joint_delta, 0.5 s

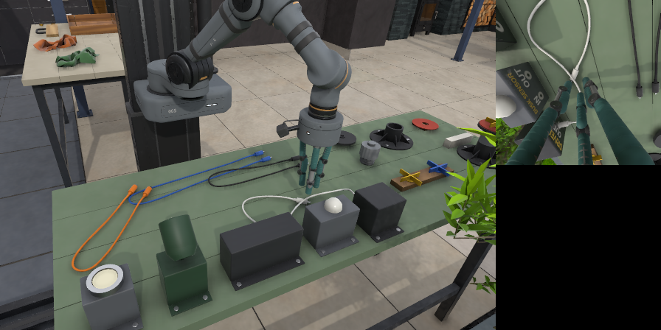R joints -8 -21 39 92 -16 58 -99, 572 218 875, 0 -1 -100, -92 -40 0, 28. Torso joints 715. Base. Camera 1127 -250 1391, -74 38 -55, 44 90 4

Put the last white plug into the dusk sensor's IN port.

R508494500511510482471500 B500500500
